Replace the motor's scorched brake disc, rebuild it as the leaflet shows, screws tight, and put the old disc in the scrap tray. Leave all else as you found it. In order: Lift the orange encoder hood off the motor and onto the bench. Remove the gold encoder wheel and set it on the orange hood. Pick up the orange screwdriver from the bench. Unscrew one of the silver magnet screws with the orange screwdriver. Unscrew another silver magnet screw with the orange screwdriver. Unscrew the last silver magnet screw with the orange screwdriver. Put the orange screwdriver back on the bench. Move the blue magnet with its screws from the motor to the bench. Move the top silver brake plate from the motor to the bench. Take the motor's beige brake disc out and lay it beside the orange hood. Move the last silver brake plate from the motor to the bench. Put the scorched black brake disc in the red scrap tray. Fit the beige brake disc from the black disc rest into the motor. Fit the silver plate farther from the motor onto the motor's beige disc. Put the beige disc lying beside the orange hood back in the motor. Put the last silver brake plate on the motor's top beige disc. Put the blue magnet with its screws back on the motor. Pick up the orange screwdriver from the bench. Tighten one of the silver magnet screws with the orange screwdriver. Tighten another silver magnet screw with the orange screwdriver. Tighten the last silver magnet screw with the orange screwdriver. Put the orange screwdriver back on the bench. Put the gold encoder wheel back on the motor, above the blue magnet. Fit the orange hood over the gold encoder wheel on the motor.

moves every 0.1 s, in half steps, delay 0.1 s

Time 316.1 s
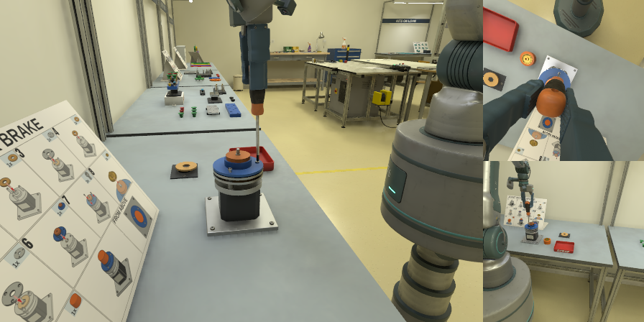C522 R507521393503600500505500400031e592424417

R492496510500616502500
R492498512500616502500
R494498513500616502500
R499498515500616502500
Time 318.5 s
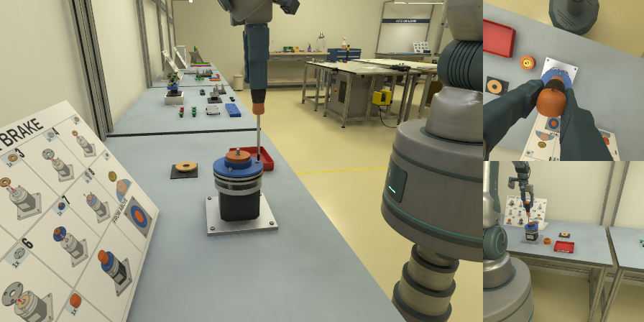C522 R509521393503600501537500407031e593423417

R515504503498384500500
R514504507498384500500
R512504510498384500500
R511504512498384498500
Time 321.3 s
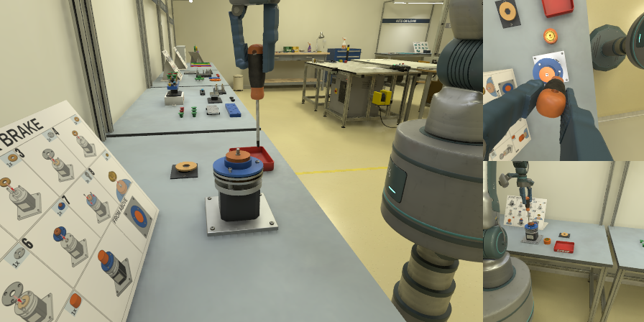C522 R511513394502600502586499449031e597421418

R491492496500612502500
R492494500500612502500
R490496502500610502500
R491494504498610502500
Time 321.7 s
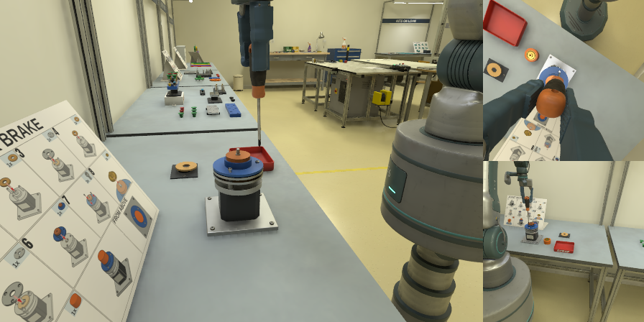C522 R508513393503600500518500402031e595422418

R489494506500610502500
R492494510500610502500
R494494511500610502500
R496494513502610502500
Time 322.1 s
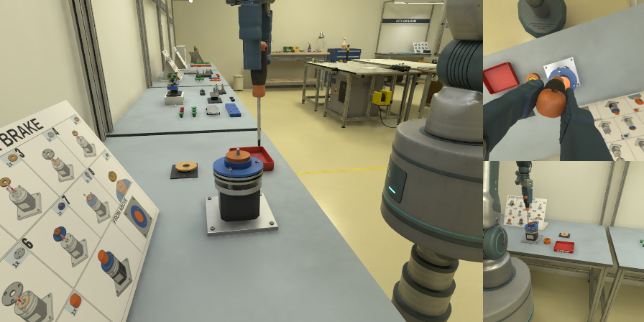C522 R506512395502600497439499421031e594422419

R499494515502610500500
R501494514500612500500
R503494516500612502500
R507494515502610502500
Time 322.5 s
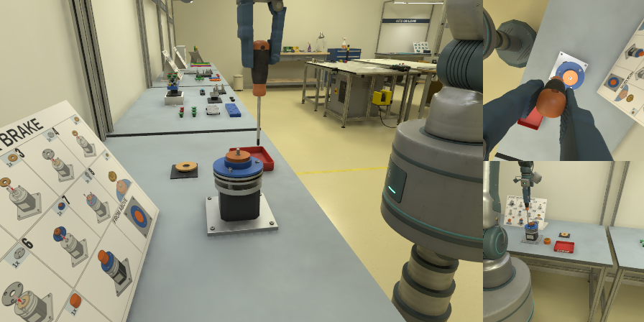C522 R505511397499600497400499494031e595421420

R511494512502610500500
R512494510502610500500
R505494507502602500500
R473496485500564498500
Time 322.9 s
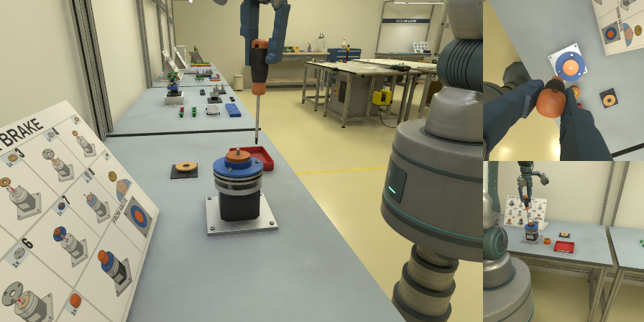C522 R506511399497600499427499569031e598420421

R442498465500522498500
R451500471
R484498489
hold
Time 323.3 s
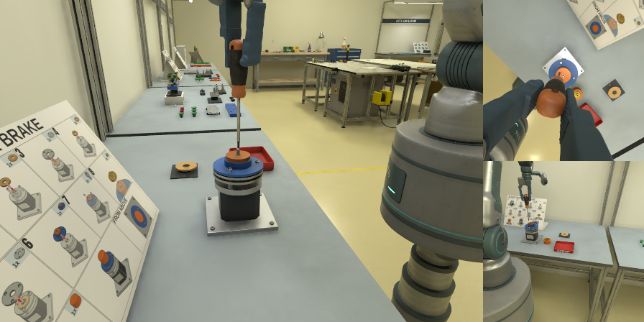C522 R497511394499600499434500575031e589425417

hold
hold
R500500502500502500500
R502498502
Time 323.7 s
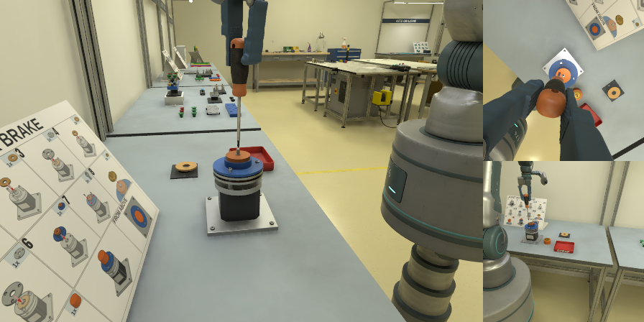C522 R497511394498600499435499576031e589425418

hold
hold
hold
R503496504
hold
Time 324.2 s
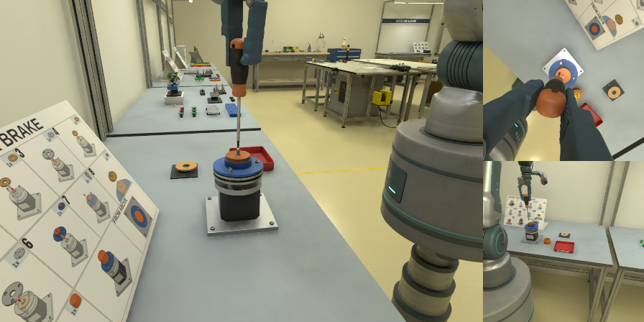C522 R498511394498600499435499576031e590425418

hold
hold
R518500511
R533506522500500498500
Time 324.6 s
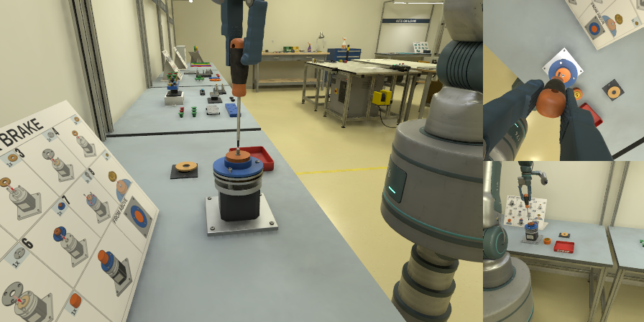C522 R499511395498600499435499576031e591424418

R545512530499500496500
R545520530499500496500
R531532520
R512536508
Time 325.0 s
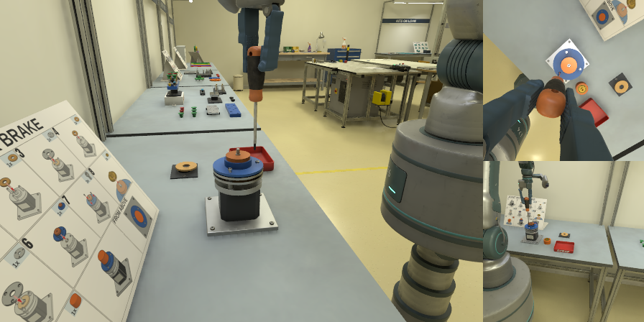C522 R507516400500600498435501576031e595421421

R502532502
R502520502
R504506501500500500500
hold
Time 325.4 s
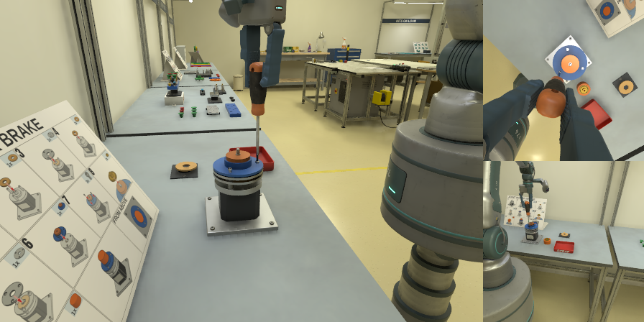C522 R507521400500600499435501576031e594422420

hold
hold
R500500498498470500500
R495500497498436500500
R494500491500410498500
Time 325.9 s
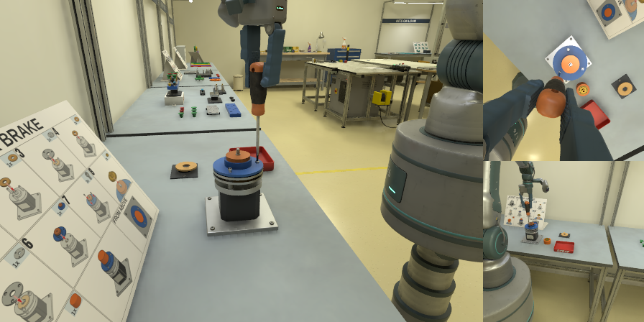C522 R506521400500600499424501565031e593423420

R494500489500394498500
R498500488498386500500
R502498487496386501500
R506498487498386500500
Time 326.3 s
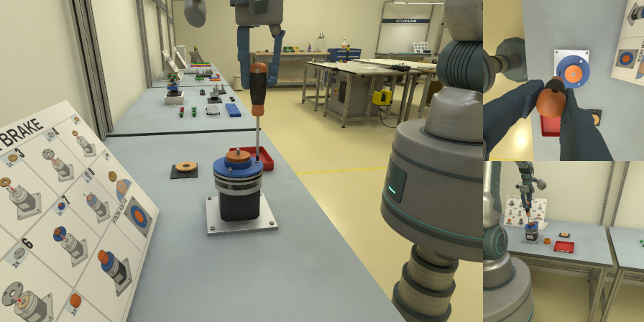C522 R505522397501600500400501490031e591424418

R506498487498386498500
R510498488498386498500
R512498489498386498500
R515498493498386498500
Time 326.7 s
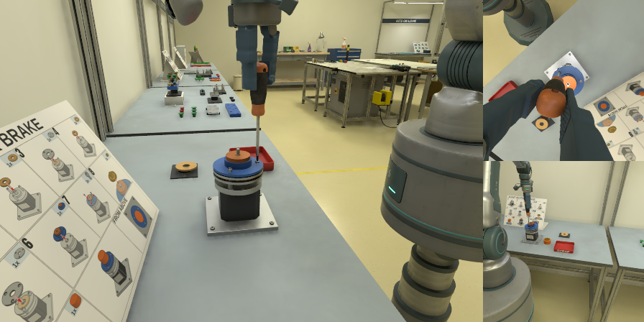C522 R506522394501600501443501418031e592423417

R515498495500386498500
R518498498500386498500
R519498502500386498500
R517498505500388498500
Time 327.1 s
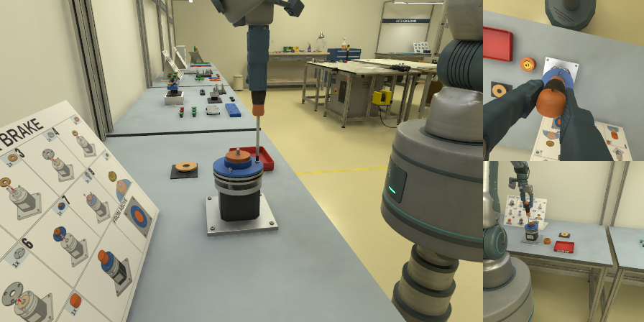C522 R509522393500600501527501404031e595422417

R516498509500388498500
R514498511500386498500
R513498514500386500500
R511498514500386500500
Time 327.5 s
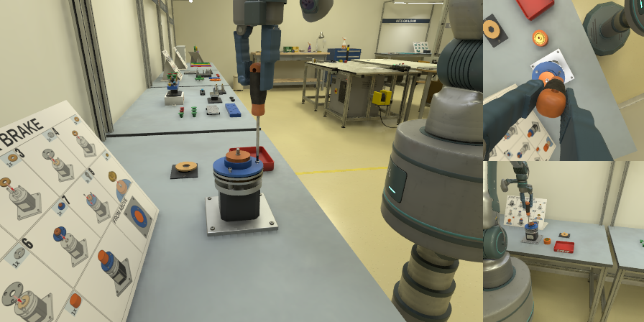C522 R512522395499600500591501458031e598420419

R507498515502386500500
R503498516502386500500
R501498516500386500500
R497498515500386500500
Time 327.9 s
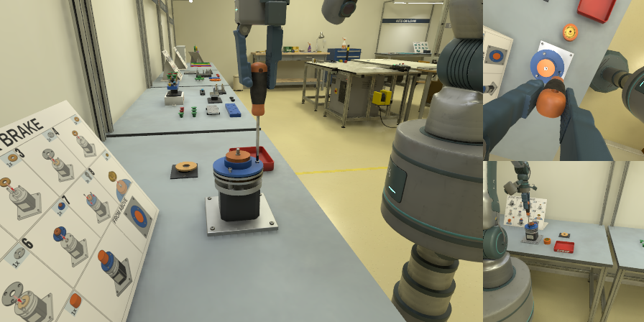C522 R512522398499600499591501542031e598420420

R494498513500386502500
R492498512500386502500
R492500510500394502500
R495500505500434502500
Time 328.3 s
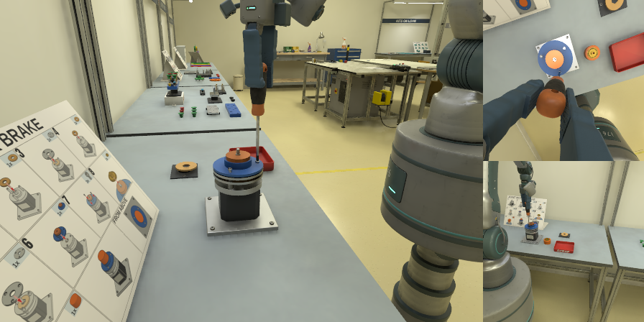C522 R510522400500600499527501596031e597421421

hold
hold
R502500502500500500500
hold
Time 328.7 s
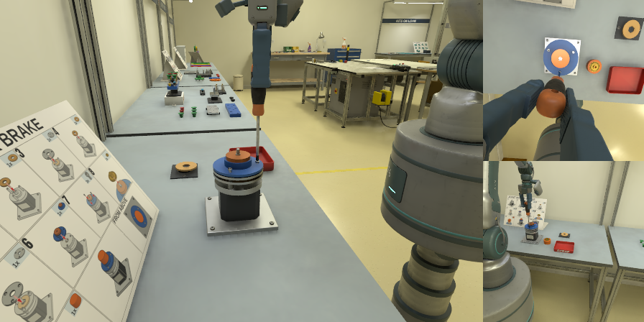C522 R510522401499600499508501600031e596421421

hold
R502496500
R504492499500510502500
R510492498500550502500
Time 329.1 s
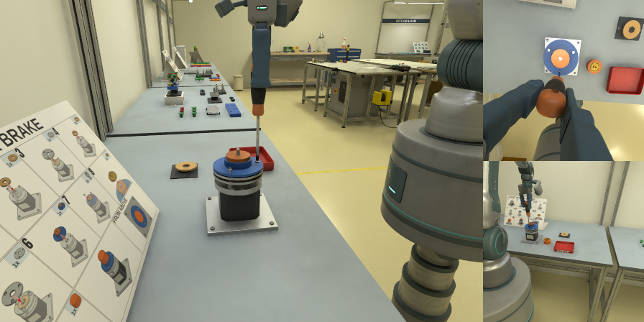C522 R510521401500600499508501600031e597421421

R513492495500594502500
R515494491500612500500
R512498489500614498500
R507498486500614498500
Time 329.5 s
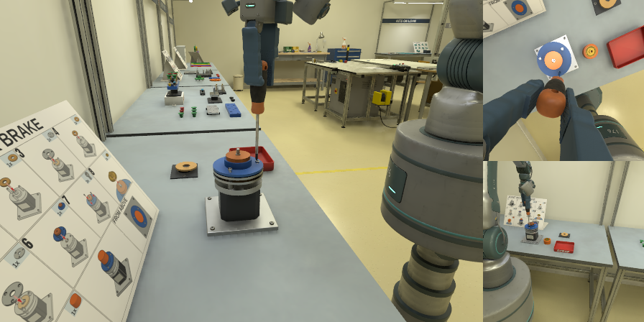C522 R512521399498600500570501571031e599420420

R505498485498616500500
R503498485498616500500
R500496488500616500500
R494496489500616500500
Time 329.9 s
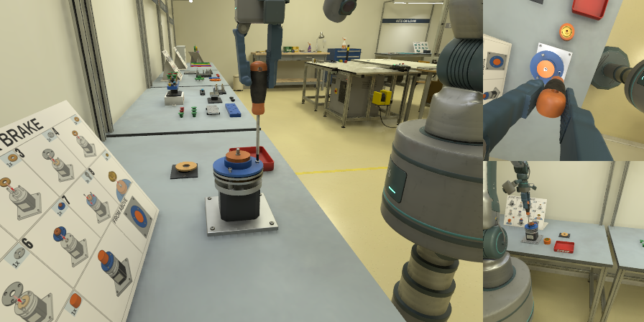C522 R512521395499600501600501491031e598421418

R492498489500616502500
R490498492500616502500
R489496496500616502500
R488496500500616502500
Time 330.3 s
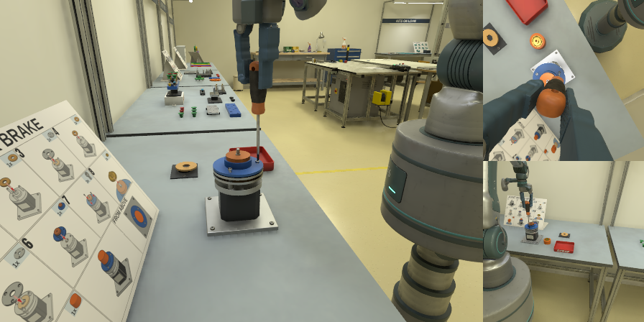C522 R510521393500600501556501417031e595422417

R486496503500616502500
R487496505500616502500
R489498508500616502500
R492498512500614502500
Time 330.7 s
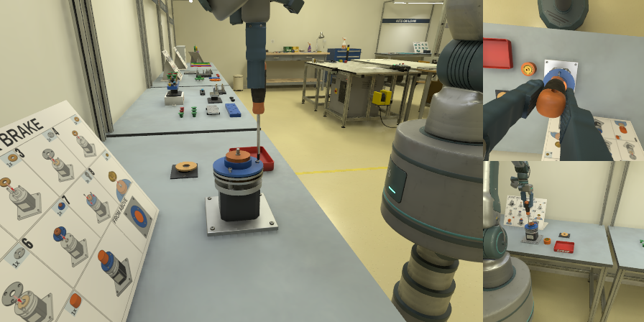C522 R506521393502600501471501404031e592424417

R493496514500614502500
R495496515502616502500
R499498516502616502500
R503498518502616502500
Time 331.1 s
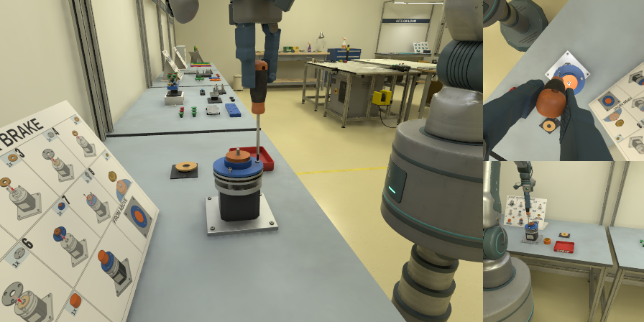C522 R504521396501600500408501461031e591424418

R507496517502612500500
R509496513502588500500
R506496509502558500500
R505500505500530500500
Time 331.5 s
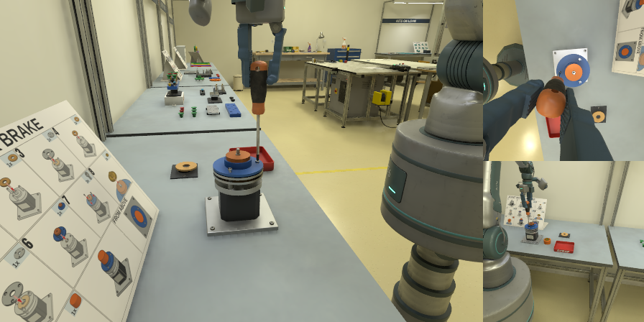C522 R505521399501600500406501533031e592423419

R503504504500504500500
R500502498500470500500
R499500494500438498500
R500500490498410500500
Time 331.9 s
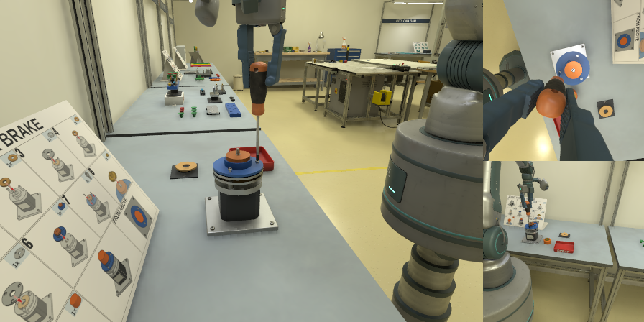C522 R505522399501600500403501526031e591424419

R502498487498394500500
R503498485498388498500
R507498486498386498500
R512498487498386498500
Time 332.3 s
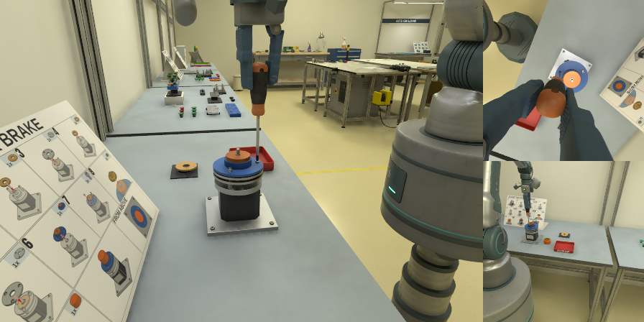C522 R504522396501600501414502449031e591424417

R514498489498386498500
R515498493499386496500
R515498495499388496500
R518498498500388498500
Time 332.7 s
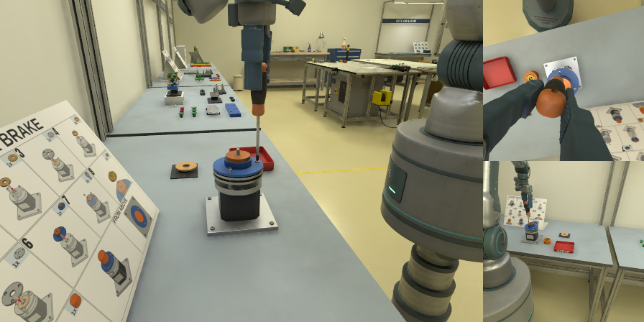C522 R507522393500600502484502401031e593423417

R519498502500386498500
R518498507500386498500
R516498509499386496500
R514498511502386498500
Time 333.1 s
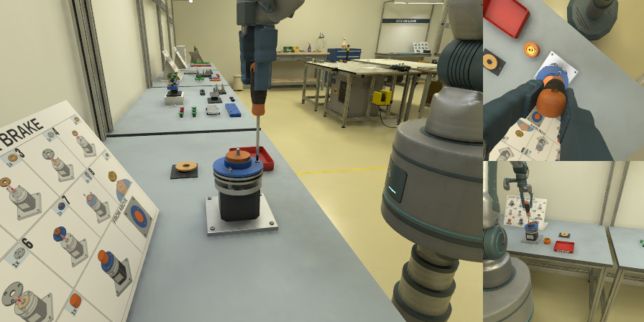C522 R510521393499600501565501424031e596421418

R515498513502386498500
R511498516502386500500
R507498517502386498500
R503498518502386498500
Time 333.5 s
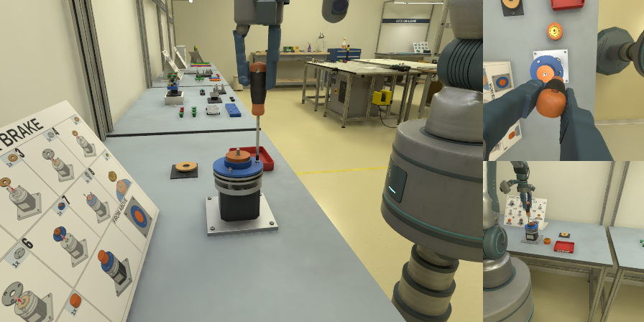C522 R512521396498600500600502501031e598420419

R501498516502386500500
R499498515502388500500
R494498513502388500500
R492498512500386500500
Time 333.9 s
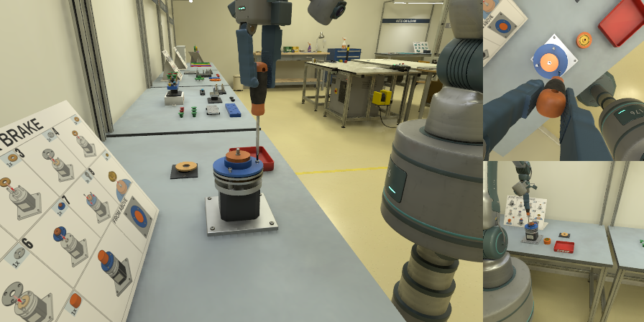C522 R512521399499600499564501577031e598420420

R492500510500394500500
R495500507500434502500
hold
R502500502500498502500
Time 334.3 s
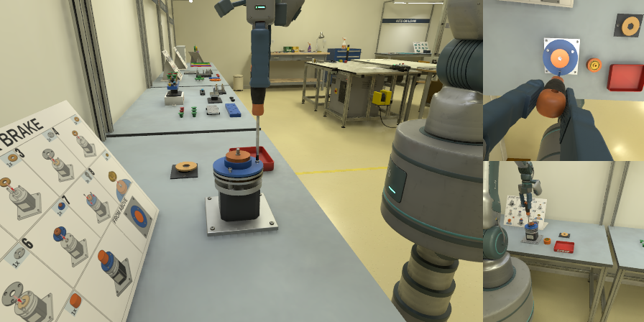C522 R510521401500600499508501600031e596421421

hold
R500498502500500500500
R502496502
R504492501500508502500
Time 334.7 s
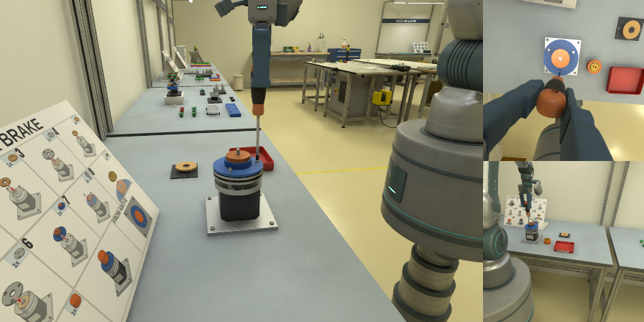C522 R510521401500600499507501600031e596421421

R510492498502550502500
R513492493500594502500
R515496491500614500500
R512496489500616500500
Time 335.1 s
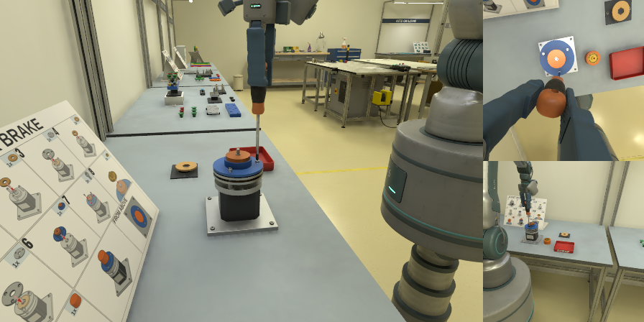C522 R511521399498600500552501585031e599420420

R507498486500616500500
R505498485498616500500
R502498487498616500500
R500498488498614500500
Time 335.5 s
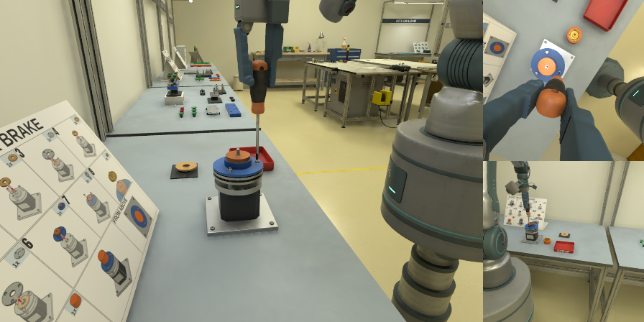C522 R512521396499600501599501513031e598420419

R496496489498614500500
R494496489500616500500
R490496492500616500500
R487498494500616502500
